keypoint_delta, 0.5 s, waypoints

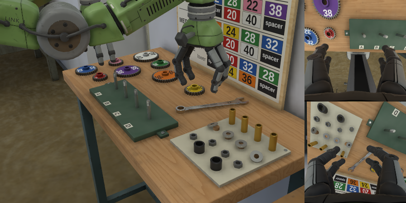R 94 329 715, -1 100 0, -79 -1 61, 65, tips 18 -45 147, 18 36 147, -18 36 147, -18 -36 147. L -189 329 960, 0 100 0, 48 0 -88, 126, tips 18 74 147, 18 -74 147, -18 -74 147, -18 74 147. Base. Camera 466, -3 47 88, 100 7 0

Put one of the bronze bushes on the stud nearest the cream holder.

R573524516482499531523500469t500522499i500485499m500485499r500515499 L500500500500500500500500500 B500500500
